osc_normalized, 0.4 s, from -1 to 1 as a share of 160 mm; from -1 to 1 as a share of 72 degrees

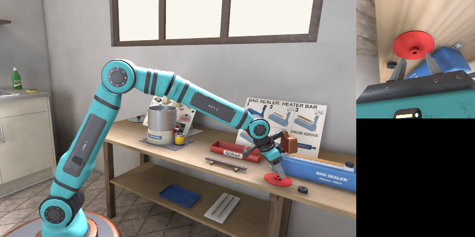R 789 -521 39, 43 -28 -86, 55 83 0, 50. Base. Camera -78 -969 470, 59 77 -24, 80 -60 2

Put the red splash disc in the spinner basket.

[0.003, -0.003, -0.100, 0.000, 0.000, 0.000, 0.09, 0.000, 0.000, 0.000]
